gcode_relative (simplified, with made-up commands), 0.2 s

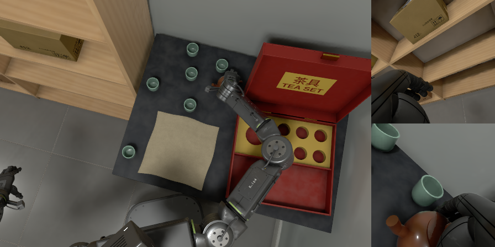R 616 -408 36, 0 0 -100, 88 -48 0, 81, tips 13 -9 104, 18 87 105, 3 87 105, -10 87 102, -24 86 87. L 369 428 159, 0 0 -100, -100 0 0, 81, tips 13 10 103, 18 -89 104, 3 -90 105, -11 -90 102, -24 -88 86. Base. Camera 193 -135 1293, 22 -5 -97, -21 -98 0

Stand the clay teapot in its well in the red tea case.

T1 G91 G1 X0.0 Y0.0 Z0.0 A0.0 B0.0 C0.0 S77.0
T1 M100 (thumb) 0.0 1.0 -0.1
T1 M100 (index) 0.0 -1.8 -0.2
T1 M100 (middle) 0.0 -3.2 0.2
T1 M100 (ring) 0.0 -3.9 -0.1
T1 M100 (little) 0.2 -3.7 1.5
